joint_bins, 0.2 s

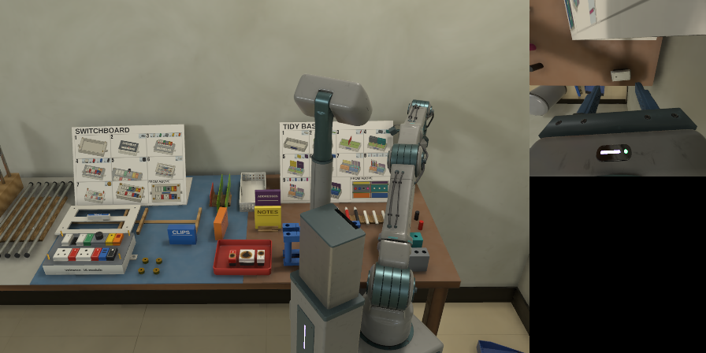R joints -48 51 -11 44 8 86 -117, 545 464 103, 0 -1 -100, 39 92 -1, 63. Torso joints 318. Base. Camera -649 -692 1064, 37 76 -54, 89 -46 -2

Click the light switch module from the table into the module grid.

128 132 129 133 127 119 129 145 128 128 128 128
